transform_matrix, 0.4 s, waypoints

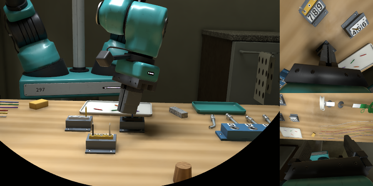R 643 -309 1145, 0 0 -100, 0 -100 0, 94. L 726 46 874, 9 -24 -97, -93 -37 1, 2. Camera 1346 -107 1067, -93 27 -24, 27 96 3
right matrix: 1.000 0.000 0.000 0.643 0.000 -1.000 0.000 -0.309 0.000 0.000 -1.000 1.145; gripper: 0.094
left matrix: 0.362 -0.928 0.088 0.726 -0.897 -0.372 -0.238 0.046 0.254 0.007 -0.967 0.874; gripper: 0.002

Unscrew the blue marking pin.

left matrix: 0.792 -0.572 0.214 0.733 -0.553 -0.820 -0.147 0.051 0.260 -0.002 -0.966 0.875; gripper: 0.000
